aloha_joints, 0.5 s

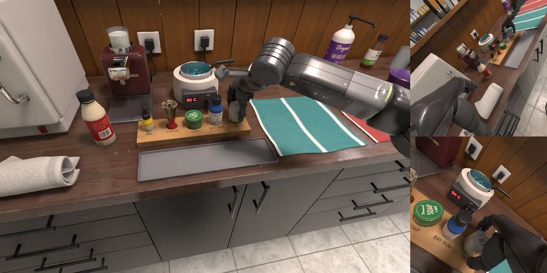R joints 95 47 -80 98 -118 75 -129, 584 -216 969, 0 0 -100, 100 1 0, 63, tips 14 7 125, 24 85 126, 6 85 126, -10 41 61, -22 40 56. L joints 127 82 -75 115 109 -93 12, 353 337 1153, 0 0 -100, -88 47 0, 96, tips 15 12 123, 21 -106 124, 4 -106 125, -13 -107 122, -28 -104 102. Torso joints 238. Base. Head -11 39. Camera 121 -16 1330, 70 -15 -70, -20 -98 2
[2.213, 1.431, -1.308, 2.007, 1.902, -1.619, 0.216, 1.00, 0.015, 0.012, 0.123, 0.021, -0.106, 0.124, 0.004, -0.106, 0.125, -0.013, -0.107, 0.122, -0.028, -0.104, 0.102, 1.652, 0.825, -1.403, 1.706, -2.054, 1.308, -2.243, 0.65, 0.014, 0.007, 0.125, 0.024, 0.085, 0.126, 0.006, 0.085, 0.126, -0.010, 0.041, 0.061, -0.022, 0.040, 0.056, 0.238, 0.000, 0.000, 0.000, -0.200, 0.681]

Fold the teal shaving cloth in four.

[2.213, 1.431, -1.308, 2.007, 1.902, -1.619, 0.216, 1.00, 0.015, 0.012, 0.123, 0.021, -0.106, 0.124, 0.004, -0.106, 0.125, -0.013, -0.107, 0.122, -0.028, -0.104, 0.102, 1.697, 0.817, -1.382, 1.691, -2.013, 1.353, -2.267, 0.65, 0.015, 0.008, 0.125, 0.024, 0.085, 0.126, 0.007, 0.086, 0.126, -0.010, 0.041, 0.064, -0.022, 0.040, 0.058, 0.238, 0.000, 0.000, 0.000, -0.200, 0.681]
